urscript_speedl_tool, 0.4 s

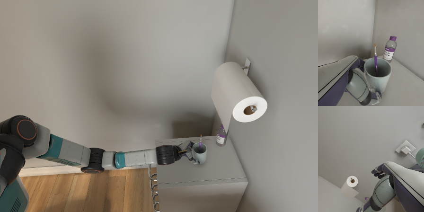R 93 465 119, 2 -6 100, 100 4 -2, 93, tips 15 -10 122, 21 103 119, 4 105 123, -13 105 119, -28 102 98. L 143 803 599, 67 74 -6, -9 0 -100, 54, tips 15 -11 123, 23 -82 123, 6 -78 123, -8 -29 65, -17 -31 57. Camera 1461, -3 63 77, 100 5 0

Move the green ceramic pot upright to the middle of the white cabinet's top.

speedl(in_tool([0.000, 0.000, 0.000, 0.00, 0.00, 0.00]), a=5) # right
rq_move(0) # right
set_thumb([0.000, 0.000, 0.000]) # right
set_index([0.000, 0.000, 0.000]) # right
set_middle([0.000, 0.000, 0.000]) # right
set_ring([0.000, 0.000, 0.000]) # right
set_little([0.000, 0.000, 0.000]) # right
speedl(in_tool([-0.018, -0.028, 0.018, 0.00, -0.01, 0.01]), a=5) # left
rq_move(148) # left
set_thumb([0.000, 0.000, 0.000]) # left
set_index([0.000, 0.000, 0.000]) # left
set_middle([0.000, 0.000, 0.000]) # left
set_ring([0.000, 0.000, 0.000]) # left
set_little([0.000, 0.000, 0.000]) # left
